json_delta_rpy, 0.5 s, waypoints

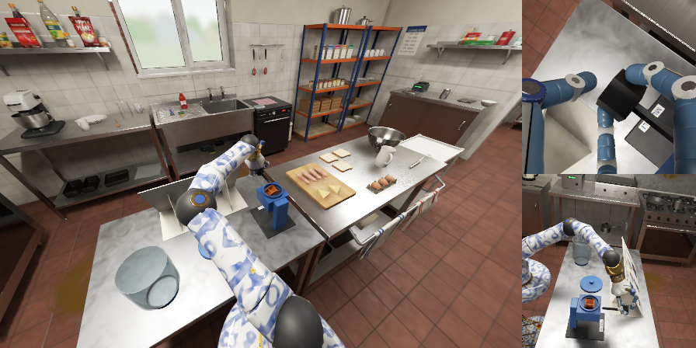R 658 -234 188, 41 -35 -84, -91 -16 -38, 36, tips 0 -22 144, 26 11 146, -25 10 145. Base. Camera 16 109 714, 69 -39 -61, -49 -87 0

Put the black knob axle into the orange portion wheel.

{"arm": {"position": {"x": 0.7, "y": 20.3, "z": -16.4}, "rotation": {"roll": 0.0, "pitch": 0.0, "yaw": -0.5}, "grip": 0.15, "thumb": {"thumb_x": 0.0, "thumb_y": 0.4, "thumb_z": -0.3}, "index": {"index_x": -11.2, "index_y": -2.4, "index_z": -3.6}, "middle": {"middle_x": 10.2, "middle_y": -1.2, "middle_z": -3.1}}}
